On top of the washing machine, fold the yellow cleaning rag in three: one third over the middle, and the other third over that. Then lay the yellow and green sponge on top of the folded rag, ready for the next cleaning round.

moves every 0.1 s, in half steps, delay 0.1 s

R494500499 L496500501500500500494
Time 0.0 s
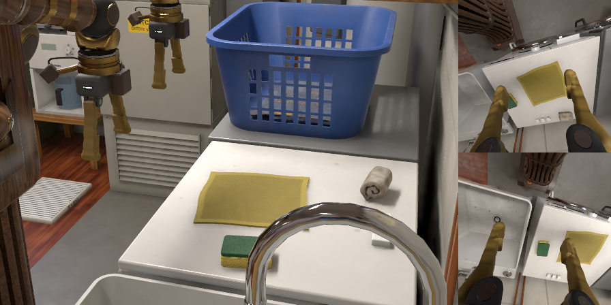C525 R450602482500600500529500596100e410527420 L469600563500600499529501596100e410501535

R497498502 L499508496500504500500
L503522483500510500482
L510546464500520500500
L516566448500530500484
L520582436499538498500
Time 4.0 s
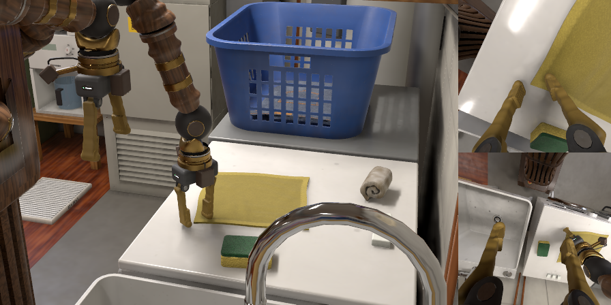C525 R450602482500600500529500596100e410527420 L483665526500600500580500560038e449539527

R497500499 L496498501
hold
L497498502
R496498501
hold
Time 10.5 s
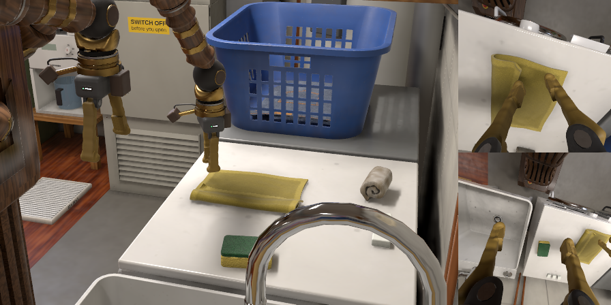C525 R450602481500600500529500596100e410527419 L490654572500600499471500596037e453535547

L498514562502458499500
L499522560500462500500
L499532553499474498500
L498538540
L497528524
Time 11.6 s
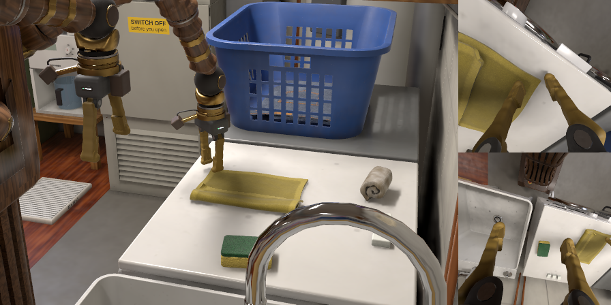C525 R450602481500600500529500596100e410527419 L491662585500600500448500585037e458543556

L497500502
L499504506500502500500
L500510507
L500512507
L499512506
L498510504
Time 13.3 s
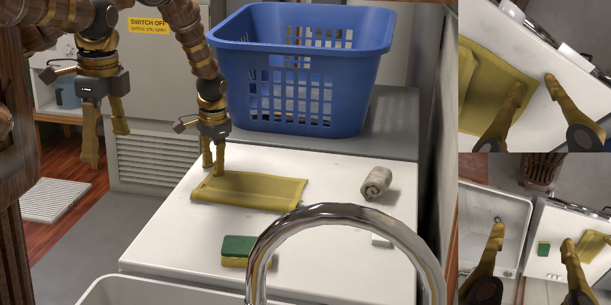C525 R449602481500600500529500596100e410528419 L491665585500600500449500586037e459546557

L503508491
L505508489500500500479
L503506491
L503506493501500502493
L501504494502500499494
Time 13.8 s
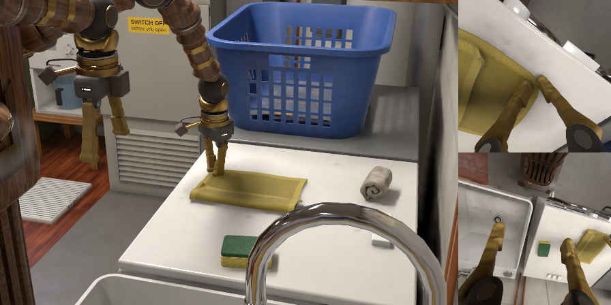C525 R449602481500600500529500596100e410528419 L493666583500600499449500586005e459547555

L501504494
hold
hold
L497502499
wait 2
L502484492
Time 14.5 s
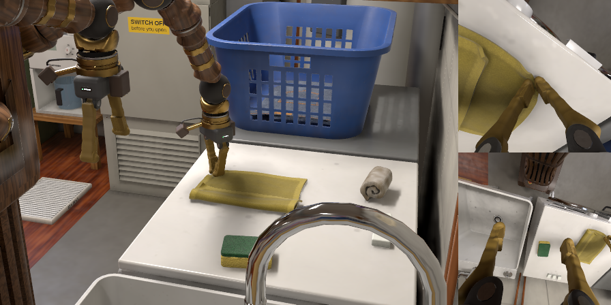C525 R449602481500600500529500596100e410528419 L493666582500600500449500586003e459547554

L508466480498500501500
L517450460498506501500
L522446442500514500500
L522452425500524500500
L518464416500532500500
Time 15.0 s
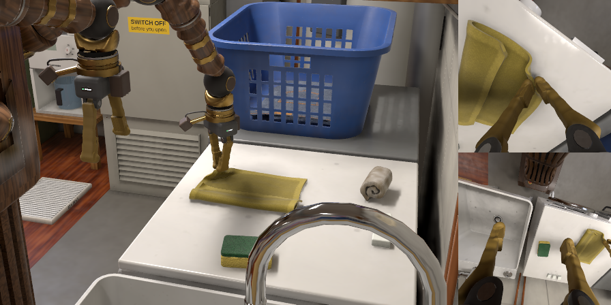C525 R449602481500600500529500596100e410528419 L497659576500600500452500588003e457543548

L504472416500536500500e489512433
L487478422500540500500e487508441
L469482429500540500500e484500451
L458484437497542499500e483496461
L447488446497542499500e483494468
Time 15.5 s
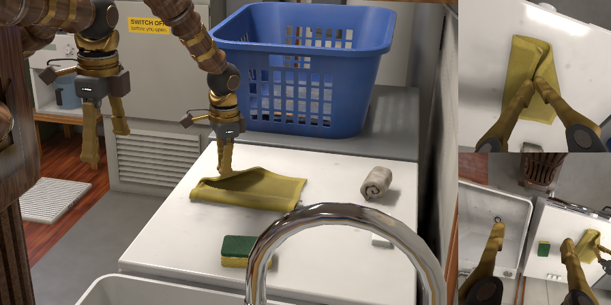C525 R449602481500600500529500596100e410527419 L497652556500600500482499598002e450536534

L438492455498542501500e486492476
L432500466500540500500
L431510479500540500500
L438522493500540500500
L453532505500538500500
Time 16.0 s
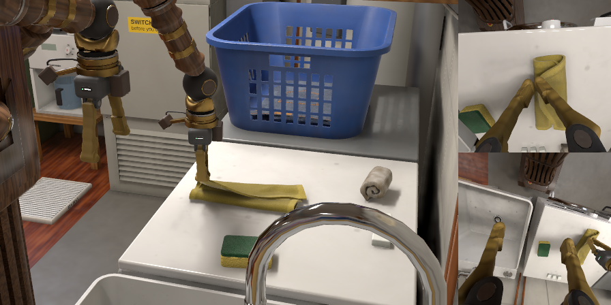C525 R449602481500600500529500596100e410527419 L485652547500600500511500599002e446530534

L473538513498532501500
L489538517498524501500
L499526513
hold
hold
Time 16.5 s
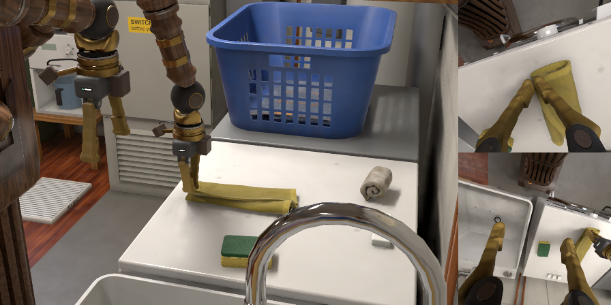C525 R450602481500600500529500596100e410527419 L479660549499600500533501594002e450532542

hold
hold
L509482513501496497500
L523468523501490497500
L543462539501478497500
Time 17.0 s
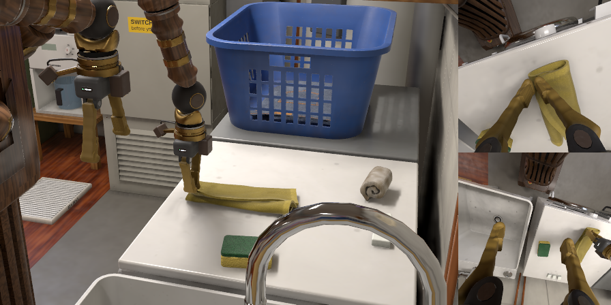C525 R450602481500600500529500596100e410527419 L481658550500600500532500595002e451532542

L553470551499468498500
L554482555500460500500
L545492557500456500500
L534498554502456499500e526552488
L524500554502454499500e526552492
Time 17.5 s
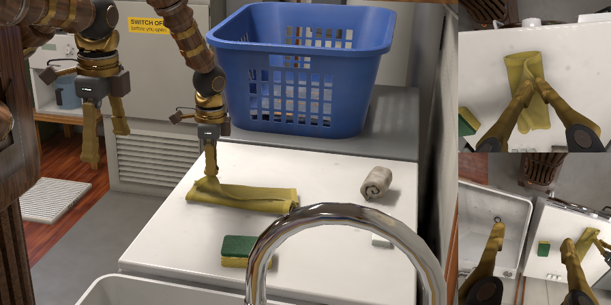C525 R450602481500600500529500596100e410527419 L492654561500600500506500600002e451533543

L515504555502456499500e527552497
L507508558499456498500e525548505
L499512560501456497500e525548512
L492514563501456497500e526546517
L481522568500456500500
